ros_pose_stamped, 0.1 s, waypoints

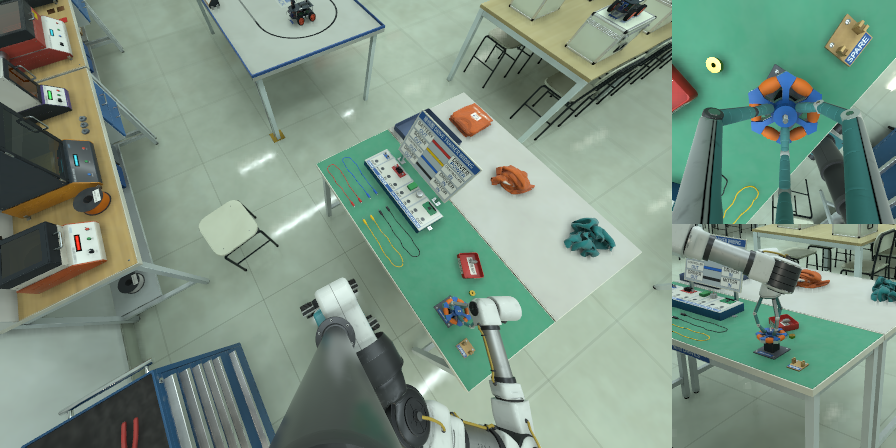R 494 -208 90, -2 -1 -100, -100 -9 3, 37, tips 0 -24 198, 23 13 199, -20 13 199. Base. Camera 2 41 1183, 16 33 -93, 89 -46 0
pose: {position: {x: 0.4943, y: -0.2077, z: 0.0904}, orientation: {x: 0.739, y: -0.673, z: -0.005, w: 0.012}}
gripper: {position: 0.0371}
thumb: {thumb_x: 0.0000, thumb_y: -0.0242, thumb_z: 0.1981}
index: {index_x: 0.0229, index_y: 0.0135, index_z: 0.1990}
middle: {middle_x: -0.0199, middle_y: 0.0134, middle_z: 0.1985}
base: {forward: 0.0000, left: 0.0000, turn_left: 0.000}

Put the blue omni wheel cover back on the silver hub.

pose: {position: {x: 0.4950, y: -0.2079, z: 0.1087}, orientation: {x: 0.739, y: -0.673, z: -0.004, w: 0.012}}
gripper: {position: 0.0400}
thumb: {thumb_x: 0.0000, thumb_y: -0.0249, thumb_z: 0.1982}
index: {index_x: 0.0231, index_y: 0.0136, index_z: 0.1991}
middle: {middle_x: -0.0224, middle_y: 0.0138, middle_z: 0.1986}
base: {forward: 0.0001, left: 0.0000, turn_left: 0.000}
